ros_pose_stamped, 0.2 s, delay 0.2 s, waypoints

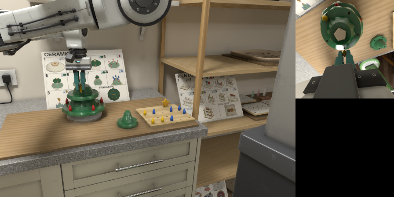R 766 38 169, 0 0 -100, -40 -92 0, 12. Base. Camera -157 291 450, 80 -50 -34, -52 -85 2
pose: {position: {x: 0.7664, y: 0.0384, z: 0.1690}, orientation: {x: 0.979, y: -0.206, z: 0.002, w: 0.001}}
gripper: {position: 0.0122}
base: {forward: 0.0000, left: 0.0000, turn_left: 0.000}

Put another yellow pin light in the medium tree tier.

pose: {position: {x: 0.7666, y: 0.0393, z: 0.1666}, orientation: {x: 0.979, y: -0.206, z: 0.003, w: 0.000}}
gripper: {position: 0.0101}
base: {forward: 0.0001, left: 0.0001, turn_left: 0.000}
